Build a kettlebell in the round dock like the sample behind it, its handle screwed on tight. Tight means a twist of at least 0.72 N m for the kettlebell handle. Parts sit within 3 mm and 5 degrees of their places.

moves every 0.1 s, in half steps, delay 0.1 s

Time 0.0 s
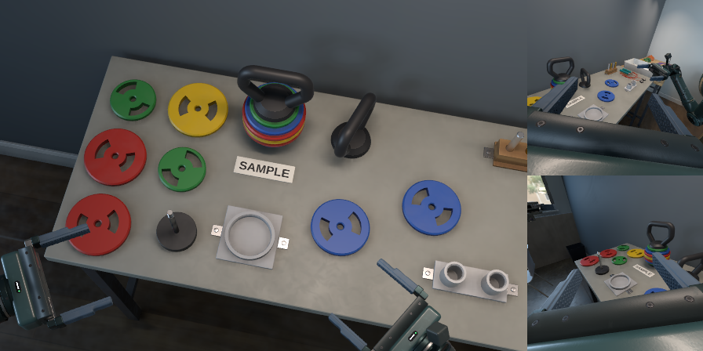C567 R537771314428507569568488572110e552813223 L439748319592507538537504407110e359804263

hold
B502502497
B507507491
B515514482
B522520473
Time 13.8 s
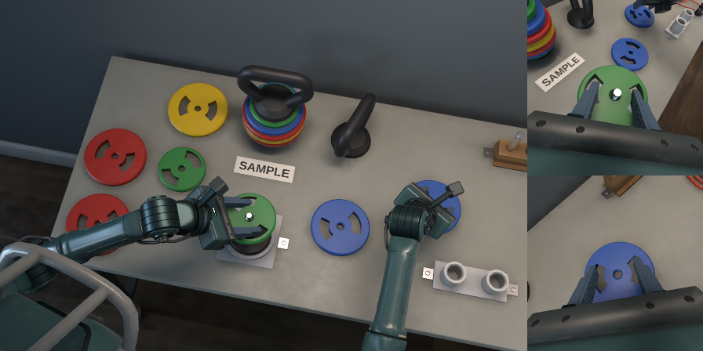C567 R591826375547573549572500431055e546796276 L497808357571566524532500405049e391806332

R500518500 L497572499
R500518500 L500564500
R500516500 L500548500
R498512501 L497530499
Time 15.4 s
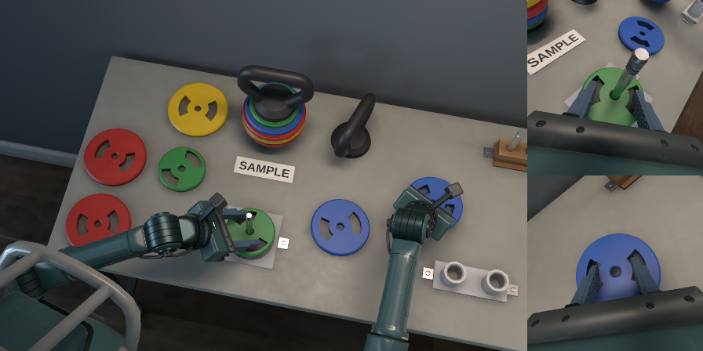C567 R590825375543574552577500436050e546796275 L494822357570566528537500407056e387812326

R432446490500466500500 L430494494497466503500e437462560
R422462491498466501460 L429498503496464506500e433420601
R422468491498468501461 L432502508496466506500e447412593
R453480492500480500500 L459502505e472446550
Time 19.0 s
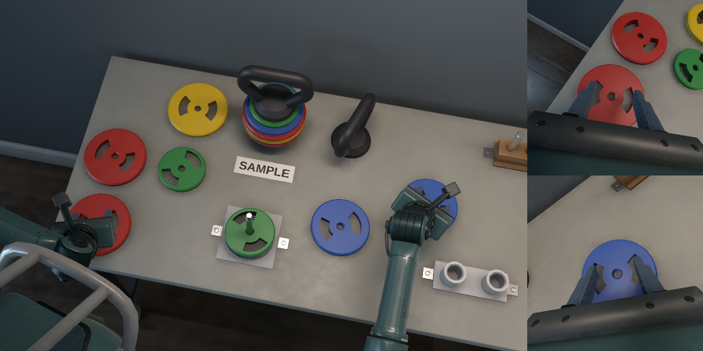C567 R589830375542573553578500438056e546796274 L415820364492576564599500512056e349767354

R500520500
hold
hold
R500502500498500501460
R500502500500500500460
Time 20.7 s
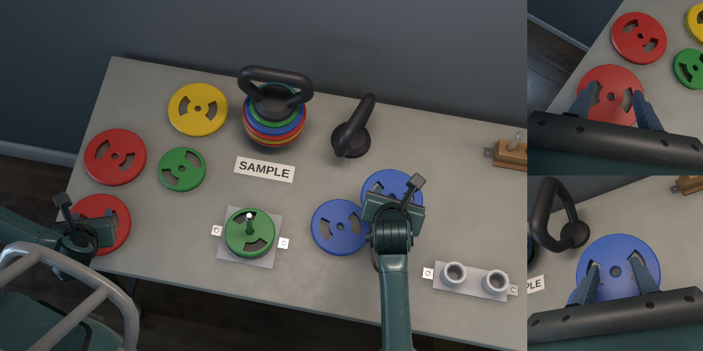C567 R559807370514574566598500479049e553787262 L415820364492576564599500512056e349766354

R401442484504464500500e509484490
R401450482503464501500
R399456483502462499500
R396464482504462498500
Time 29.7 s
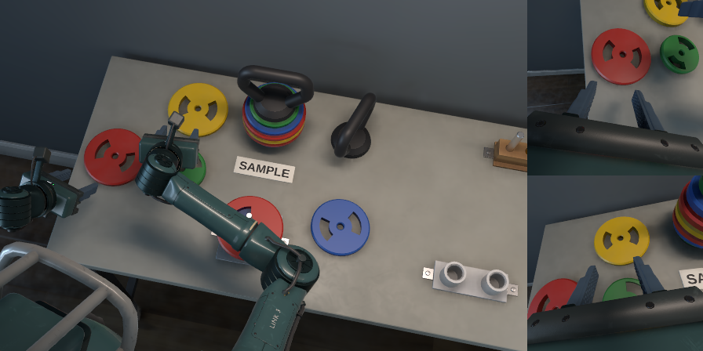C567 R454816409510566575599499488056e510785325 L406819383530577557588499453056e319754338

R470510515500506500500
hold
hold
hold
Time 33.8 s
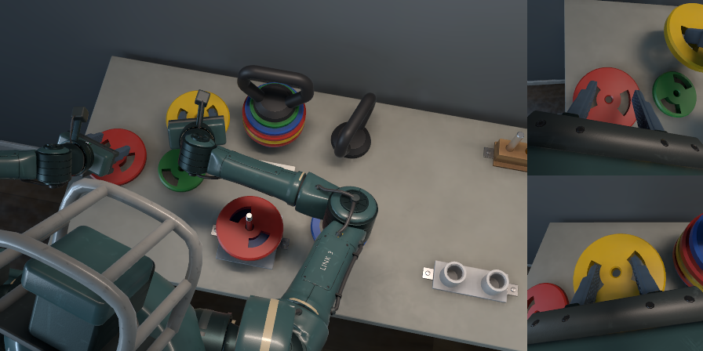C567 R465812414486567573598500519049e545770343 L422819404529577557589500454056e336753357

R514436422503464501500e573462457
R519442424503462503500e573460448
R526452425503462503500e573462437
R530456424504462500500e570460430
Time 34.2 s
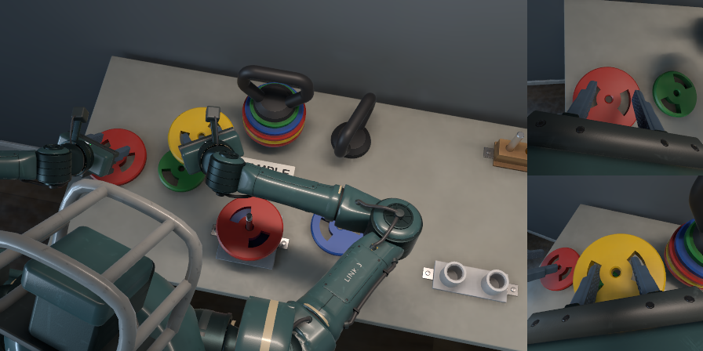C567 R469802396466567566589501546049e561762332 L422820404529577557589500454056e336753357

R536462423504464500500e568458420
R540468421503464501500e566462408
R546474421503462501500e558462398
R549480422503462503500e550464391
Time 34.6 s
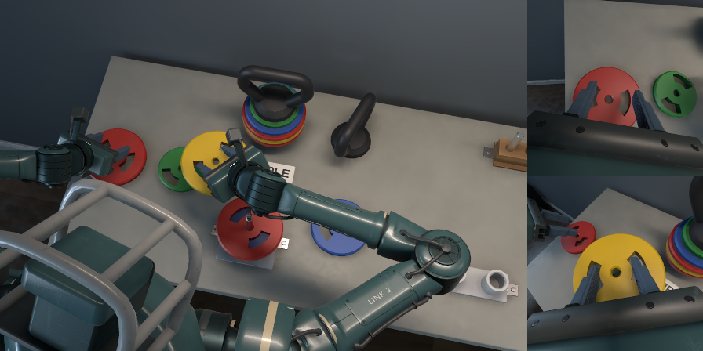C567 R478797379449567553573501569049e575754313 L422819404529577557589500454056e336753357

R552484420503462503500
R554486424504464500500
R548488435505470502500
R537492451503478503500
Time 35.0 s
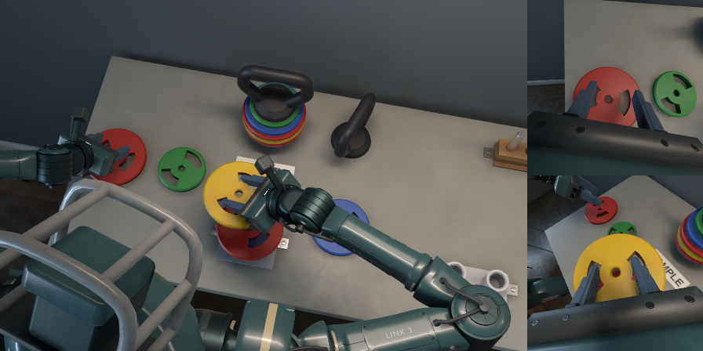C567 R488796363437567539553501585049e580750294 L422819404529577557589500454056e336753357

R521492473503488501500
hold
R498490501
hold
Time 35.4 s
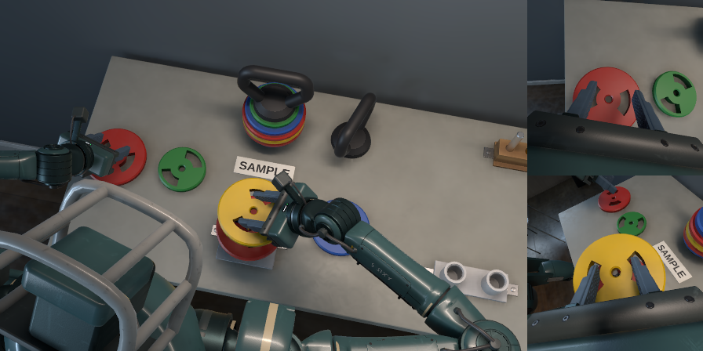C567 R493796357433567533544500590049e581750284 L422819404529577557589500454056e336753357

hold
R493498499
R486506497
R489516496501498502500
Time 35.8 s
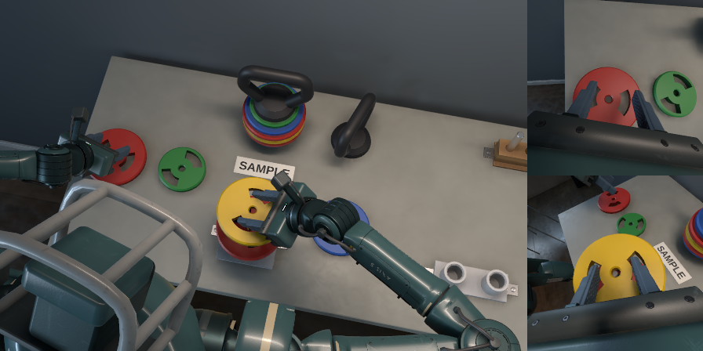C567 R492796357433566533544500590049e581750286 L422819404529577557589500454056e336753357

R497522497
R502536499
R502554499
R500556500
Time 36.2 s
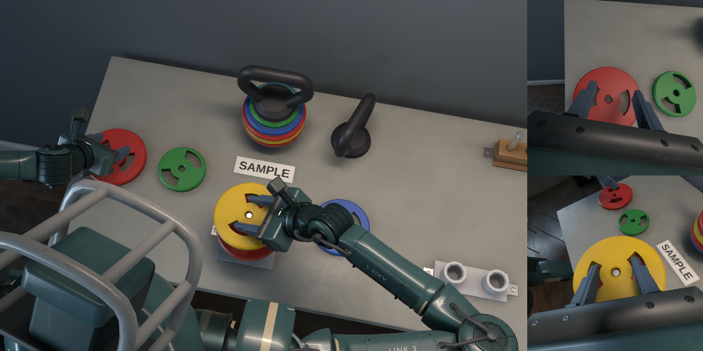C567 R491803356432566533544500590049e581752287 L422819403529577557589500454056e336753357

R502554499
R502542499
R500532500500500500510
R499514498500500500507
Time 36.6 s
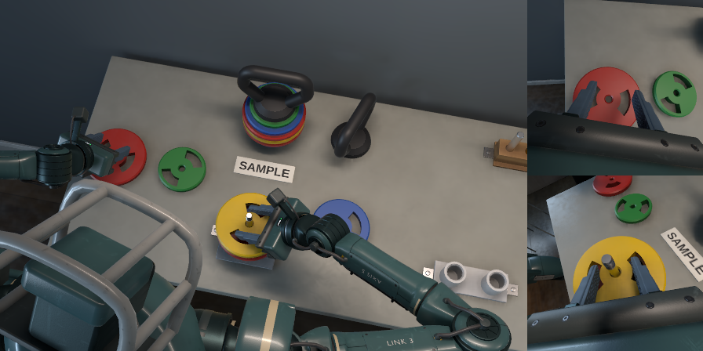C567 R491815357432566533544500590049e581756289 L422819404529577557589500454056e336753357

hold
hold
R502498499
R506478499499504498500
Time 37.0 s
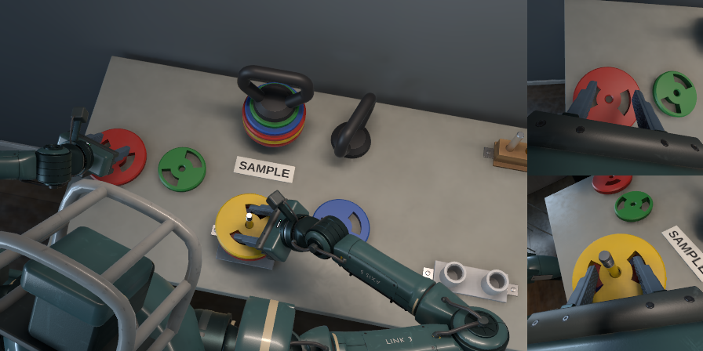C567 R491817357432565533544500590056e581756290 L422819404529577557589500454056e336753357

R514458503499508498500
R536464506498520496500
R559480509496530495500
R568488510496534495500
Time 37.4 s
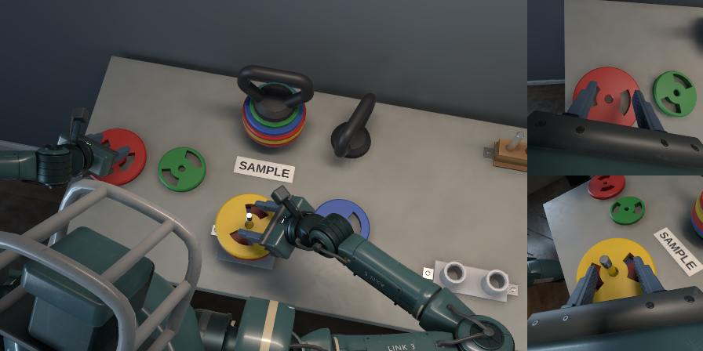C567 R497810357438567540553500585056e581753282 L422820404529577557589500454056e336753357

R568494510496534495500
R568500510498536496500
R568504510497536497500
R567510508496536495500
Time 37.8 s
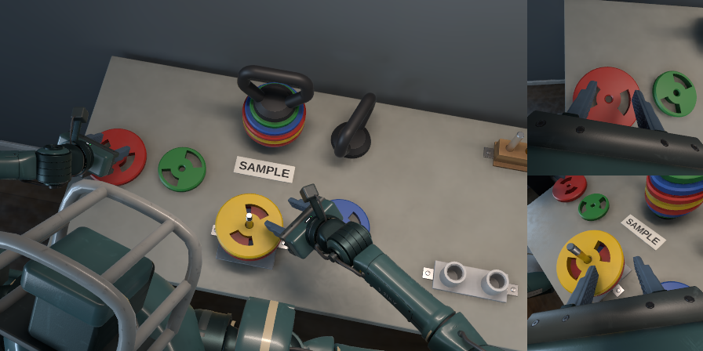C567 R512809360452570553574500567056e581750271 L422819404529577557589500454056e336753357

R567514508496536495500
R567518508494534496500
R567520508494534496500
R564524507495536498500
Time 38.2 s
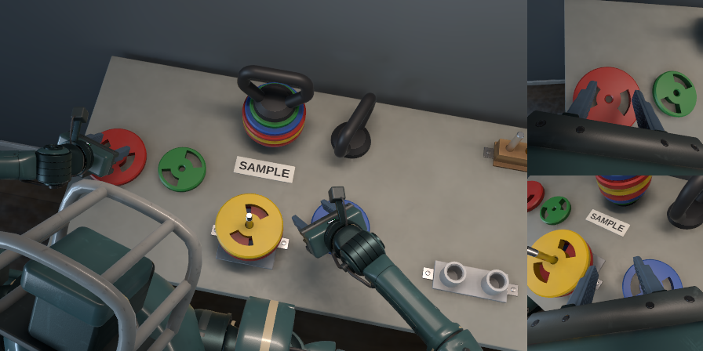C567 R526812362469574560589500545056e580749267 L422819403529577557589500454056e336753357

R563524505495536498500
R554522505495530498500
R541518504497522499500
R522510501499512498500
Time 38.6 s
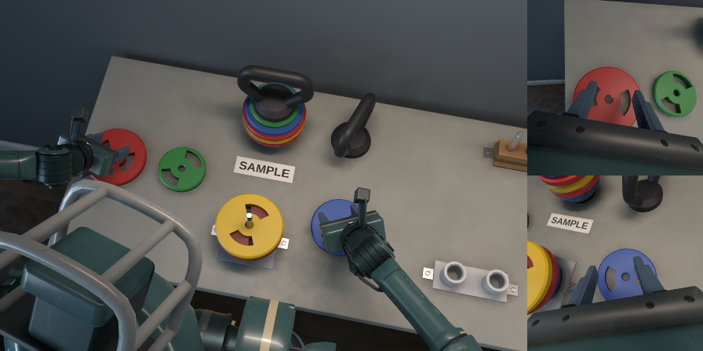C567 R539817363485576563597500523056e580749266 L422819403529577557589500454056e336753357

hold
R500500500
hold
L500504500
L496528502
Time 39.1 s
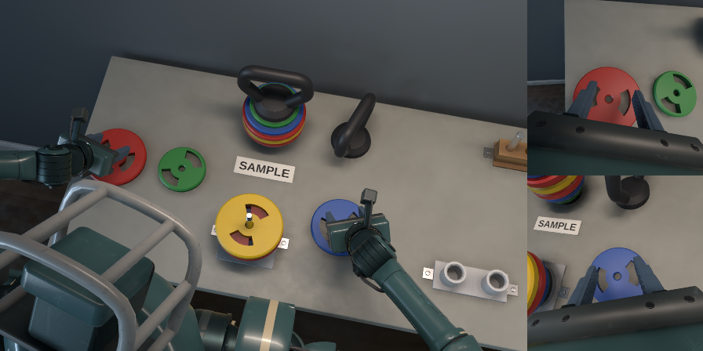C567 R541818363488576563598499519056e580749266 L422819404529577557589500454056e336754357

L493554503
L493562503
L498552501
L499530498
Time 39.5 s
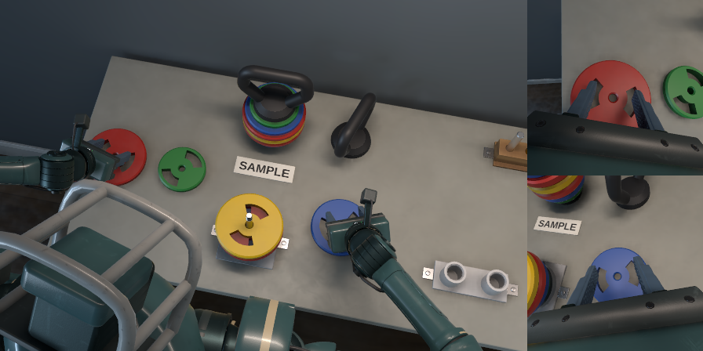C567 R541818363488576563598499520056e580749266 L421830404529577557589500454056e337760358

hold
L500500500
L500500500500500500460
L500500500500500500460
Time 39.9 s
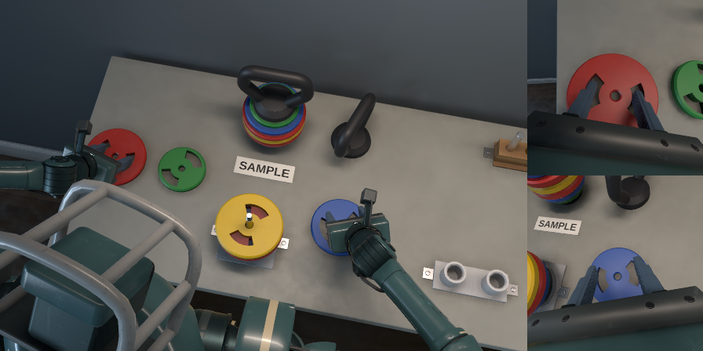C567 R541818363488576563598499520056e580749266 L421833404529577557589500454055e338760358

L500500500500500500460
L498500501500498500460
L498494501500500500490
L500466500500502500490e493474499
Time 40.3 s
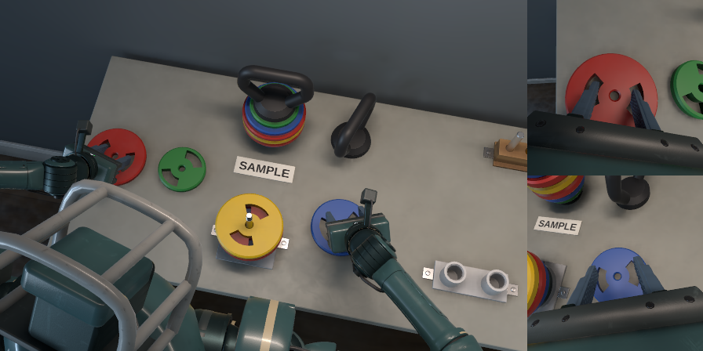C567 R541818363488576563598499520056e580749266 L421833404529577557589500454049e338760358

L505432498500506500490
L528408479504510498500
L548406450504510498500
L563418435502510499500e525474526
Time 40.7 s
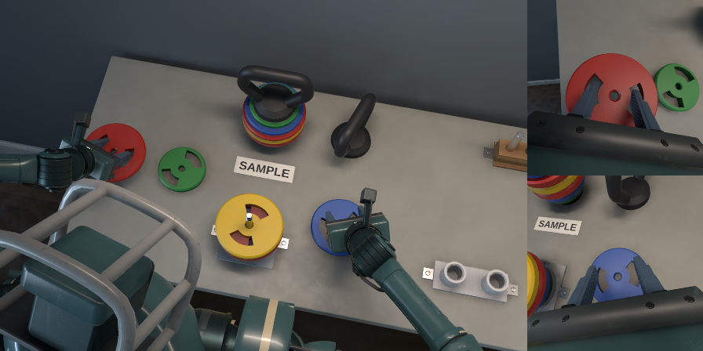C567 R541818363488576563598499520056e580749266 L424821400531577555587500450049e336755357

L572434431502508499500e547482543
L583448435504508498500e568490555
L592454442503510497500e583490560
L593458444501512497500e595488557
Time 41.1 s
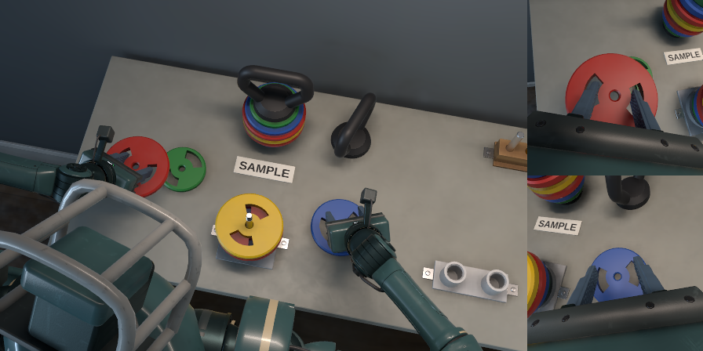C567 R541818363488577563598499520056e580749266 L443808385535577553583500444049e351751369

L592460440502516499500e598490549
L587464434502518499500e603490540
L587464434501520497500e603488531
L592472442500522500500e603492525
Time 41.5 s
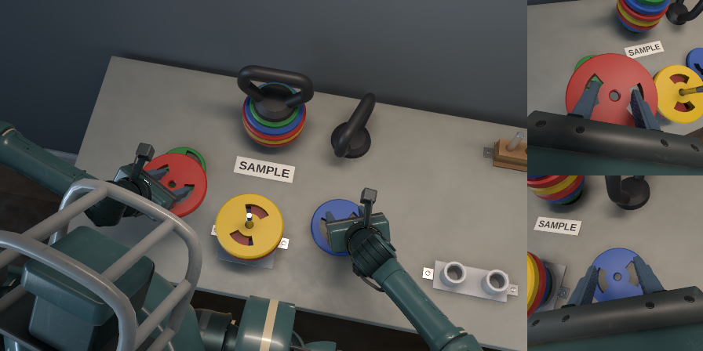C567 R541818363488577563598499520056e580749266 L461801372541577549577501436049e368749377

L599476452502522499500e603488516
L603482457501524497500e597494508
L603482461501526497500e590494500
Re497504499 L588484468499522498500e574494498
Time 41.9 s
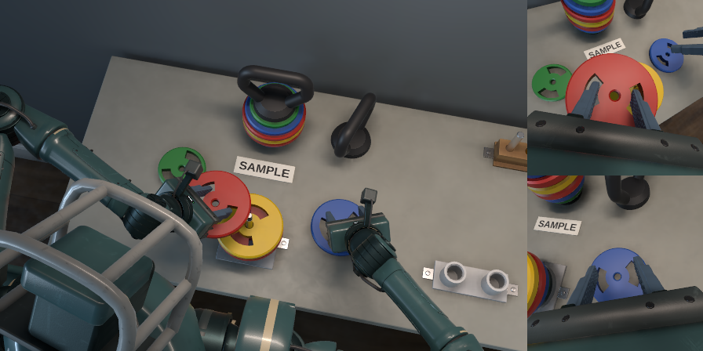C567 R541818363488576563598499520056e580749266 L486798361549577540562501422049e396747381

L568486477499516498500e556496493
L536488488501510497500e525498498
Re500498500 Le506494499
hold
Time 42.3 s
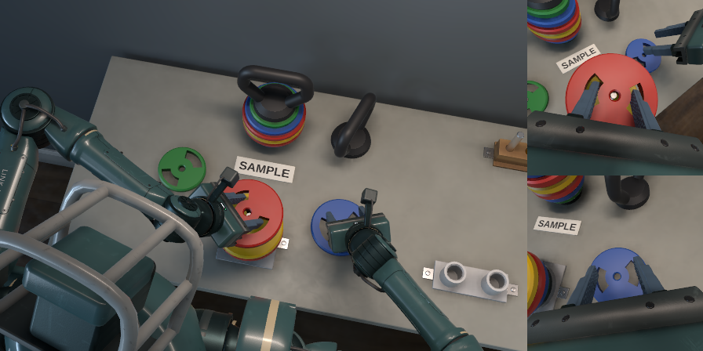C567 R541818363488576563598499520056e580749266 L496796358553577536555500417049e404747380

hold
hold
hold
R497508499 L502500499
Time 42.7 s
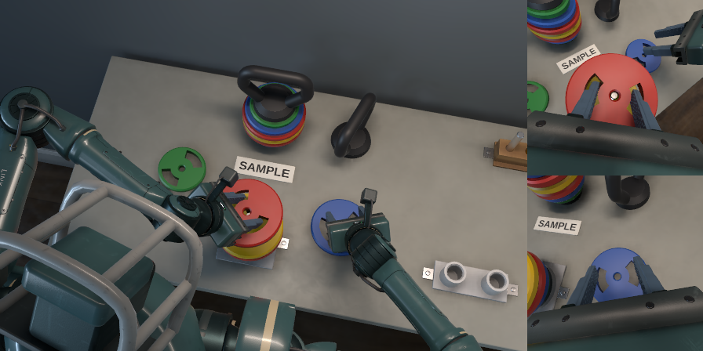C567 R541818363488576563598499520056e580750266 L495797358553577536556500417049e404747380

R497520497 L506508499
R497528497 L506516499
R497532497 L502520499
R497532497 L498528496
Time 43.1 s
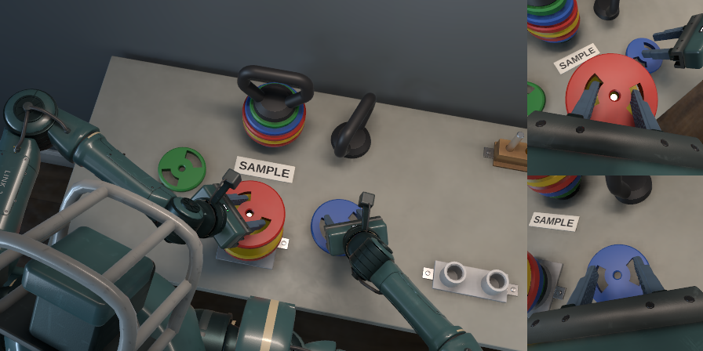C567 R540823363488576563598499519056e580750267 L497800358553577536556500417049e405749380

R499532498 L499538498
R500528500 L499538498e501524497
R499524498 L497538499e501522497
R501522497 L497532499e501520497
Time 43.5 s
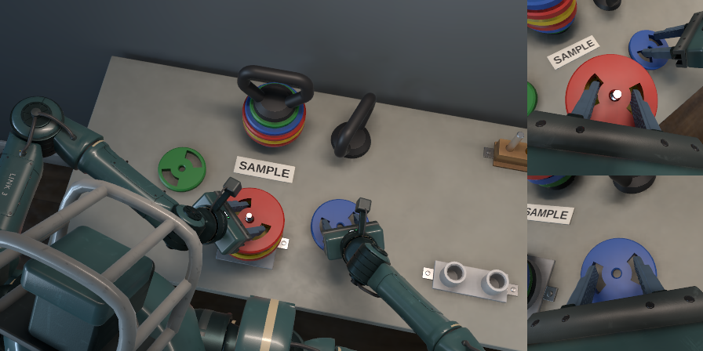C567 R540829363488576563598500520056e581751271 L497809358553577536556500417049e405754379

R500518500 L497524499e501516497
R498508501 L499506498e500502500
Le498500501
L500510500
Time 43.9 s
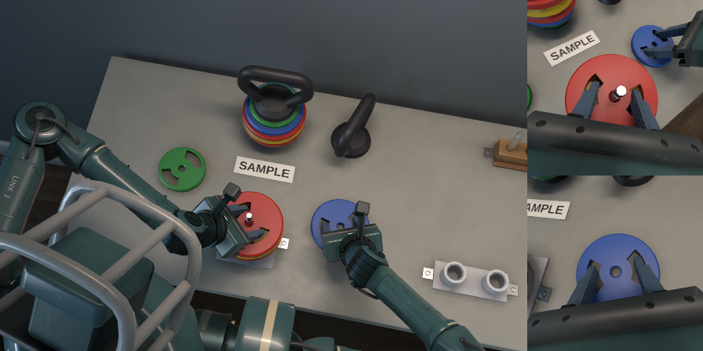C567 R540833363488576563598500520056e581753273 L496813358553576537556501417049e405757379

R502500499500500500460 L500510500498500501510
R502500499500500500460 L500510500498500501507
R502502499498500501460
R500500500498500501490
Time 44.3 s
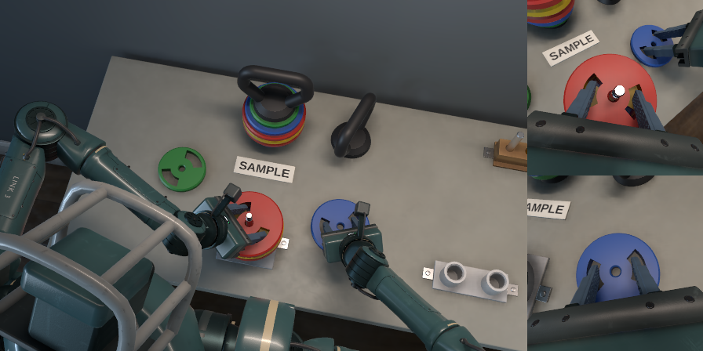C567 R540833363487577563598500520049e581753273 L497813358553576537556501417056e406757379

R500496500500498500490 L498504501
R500472500500494500490 L494486496498504501500
R498444501500488500500 L487464490498510501500
R493414503502478499500 L471466480498522501500
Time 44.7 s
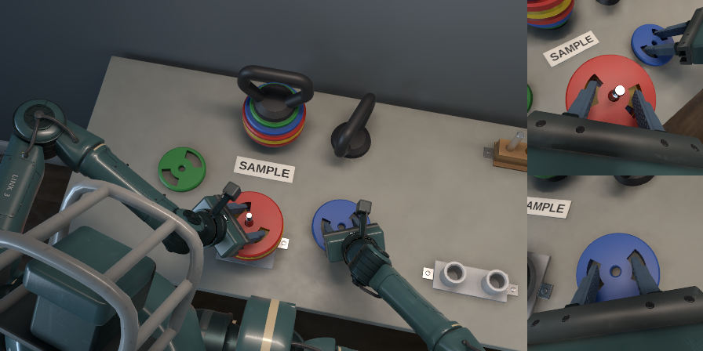C567 R540830362486578561597500523049e581752271 L496811357554577535554501416056e405757379

R488398499503468501500 L456484475500532500500e439470509
R479402498503466501500 L457494491499536498500
R466412497504466500500 L460496509500538500500
R448424496503464501500 L463498525500540500500
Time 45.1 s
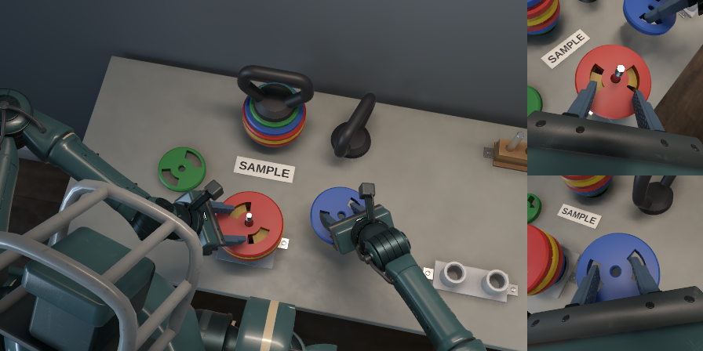C567 R537811362472578557590500544049e580748264 L488807355561577521532500405056e393750381

R435432496503464501500 L465498535498540501500
R423446494503466501500 L468498542498538501500e442442488
R418456492503468501500 L471498543499538498500e461434486
R422470491503470501500 L473500543501534497500e477438486
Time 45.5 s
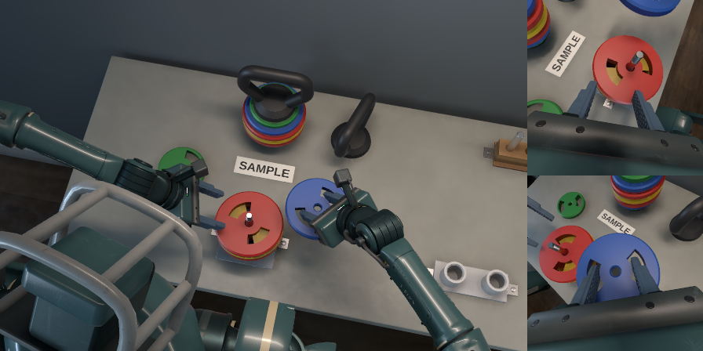C567 R520798360456577546573500568049e581749269 L479807364564577499499499400056e375737378

R427478493503472501500 L476502541502530499500e481472491
R426486491500472500500e505500557 L477508538500530500500e470530496
R417490490500470500500 L473512543500536500500
R417494490500470500500 L466516543500540500500
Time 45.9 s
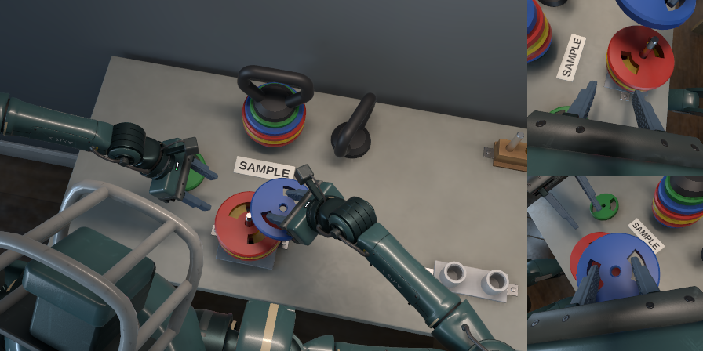C567 R503796358447577536556500583049e582749282 L474809374561577484476500403056e369741377

R432498490501474502500 L468518542501540497500
R456498493501482502500 L468520542501540497500
R479496496 L468522542502540499500
L469522544502540499500
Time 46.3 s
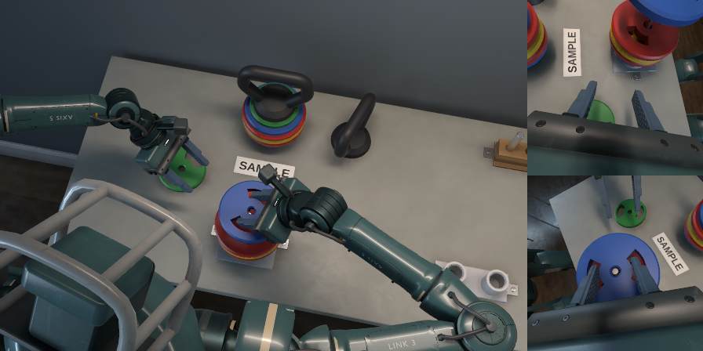C567 R492796356443577528544500590049e581750292 L466813384554577467448500415056e368753377

L469524544500538500500
L470524541499534498500
L476522535501530497500
L482516523502522499500
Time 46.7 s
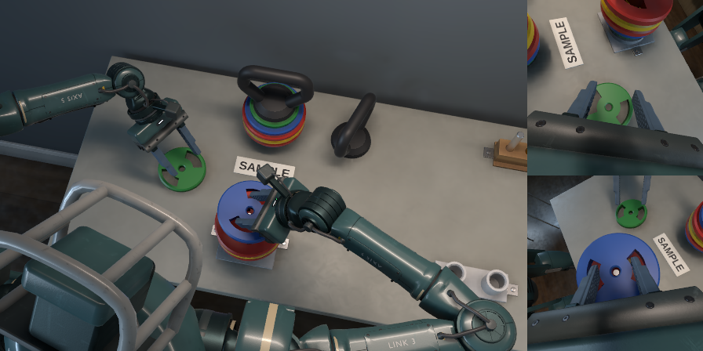C567 R492796356443577528544500590049e581750292 L460818392546576454429499429056e372758378

L491506510
hold
hold
hold
R499504498 L497512499
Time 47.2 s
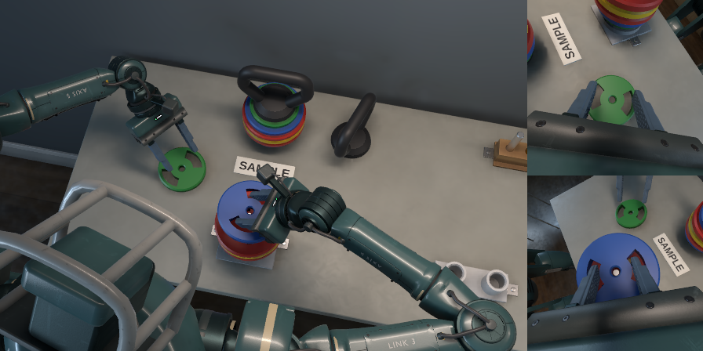C567 R492796356443577528544500590049e581750292 L459819394542577451425500434056e376759378

R497512497 L497526499
R497518497 L497538497500502500500
R499522498 L498540496
R502536499 L499538498
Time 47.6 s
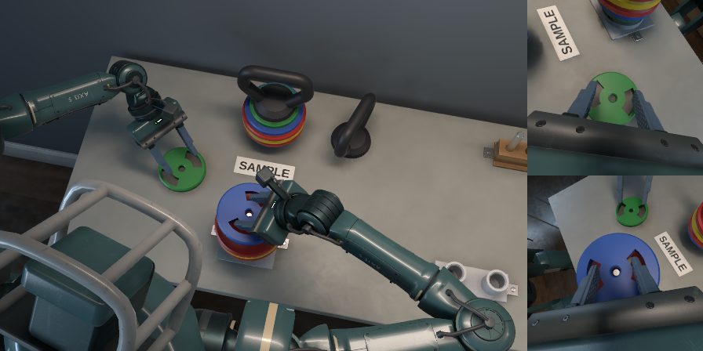C567 R492800356443577528544500590049e581751292 L458826394542577451424500435056e377763378

R501548497 L499532498e509508500
R501540497 L499528498e506506499
R501526497 L500522500
R500510500 L500514500
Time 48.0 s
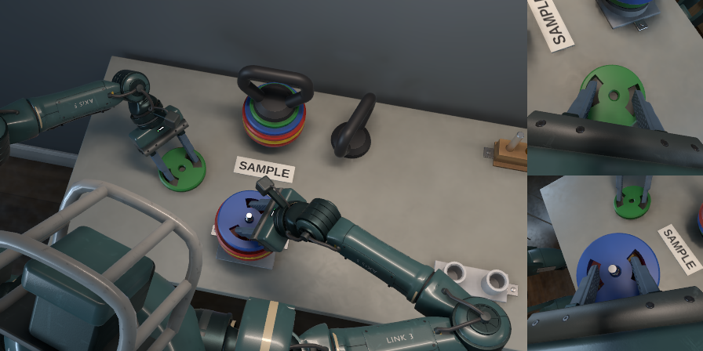C567 R492809356442577528544500590049e580754293 L458832393542577451424500435056e378765378

hold
hold
R500510500499500498510 L498502501500500500460
R500510500499500498507 L498502501500500500460
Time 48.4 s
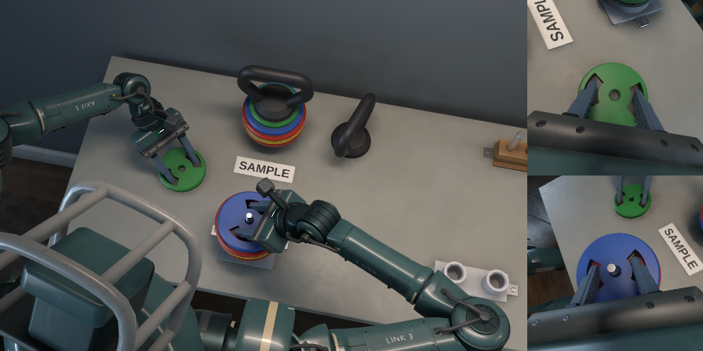C567 R492810356442576528544500590049e580754293 L458834393542577451424500435056e379766377

L500502500501500502460
L500502500501500502490
R499502498 L500502500500500500490
R499478498499498498500 L500502500500500500490
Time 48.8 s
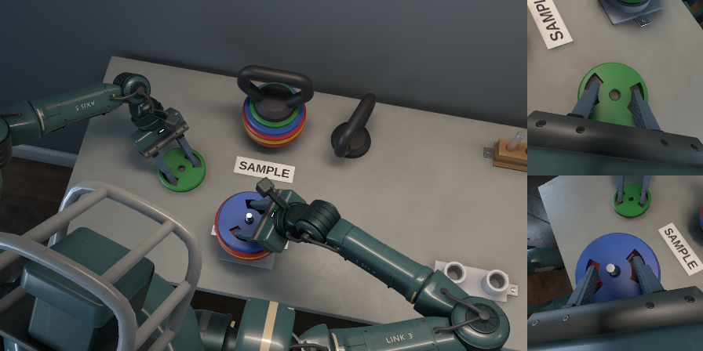C567 R492810356442577528544500590056e580754293 L458834393541577451424500435049e379766378

R502452499498494496500 L500496500
R513450510497482493500e499476513 L504472498500496500500
R524462520495472489503 L511440491500492500500
R532472528494468487500 L527418477500488500500
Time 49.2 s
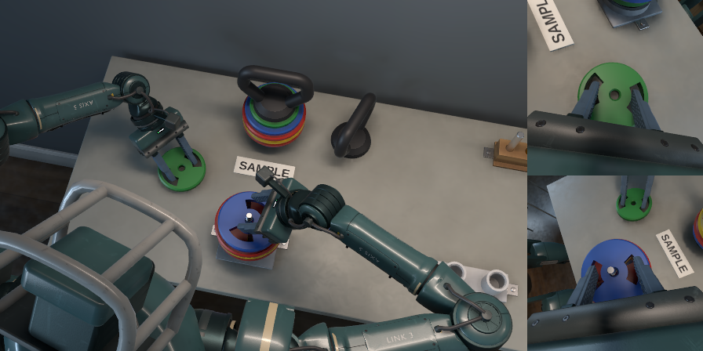C567 R494801359444580519532500595059e580750296 L459828392543577453426500433049e376763378

R537480534495466485500 L539410463500486500500
R540484537497466484500 L543410459500486500500
R544484540498468486500 L546416456499484498500
R544486542500468485500 L551424452497482499500
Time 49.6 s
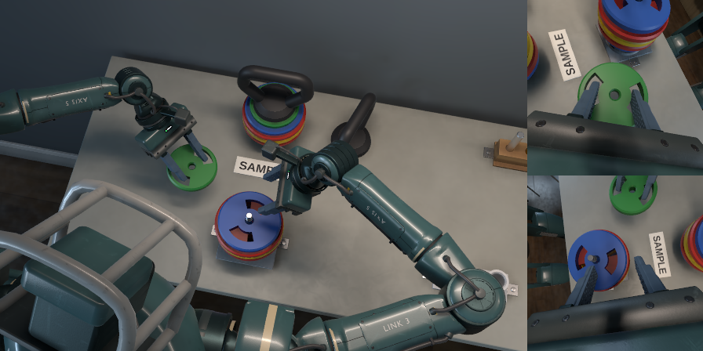C567 R502797366450586505510500599059e578748303 L467812385547577458433500426049e374755378

R544490542500468485503e492496527 L555432445498482501500e515450504
R544492542502468484500e482486543 L561444440500484500500e528450505
R547494543502468484500e478484545 L567458434500482500500e537458505
R546496545503468486500e479488542 L569472433498482501500e550462504
